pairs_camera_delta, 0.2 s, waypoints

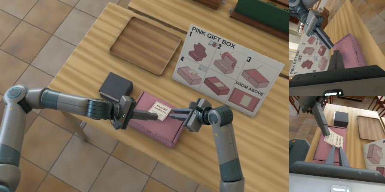R 127 74 1436, -57 0 82, 49 -80 34, 16. L 41 86 1422, 86 14 49, -35 86 37, 0. Base. Camera 1486, -3 -40 -92

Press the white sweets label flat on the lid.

R: position x=-36 y=-13 z=+29 rotation rx=+0.0 ry=+0.1 rz=+0.1 | L: position x=-5 y=+19 z=+20 rotation rx=+0.0 ry=+0.0 rz=+0.1 grip=-1 | base forward=+0 left=+0 turn_left=+0.0
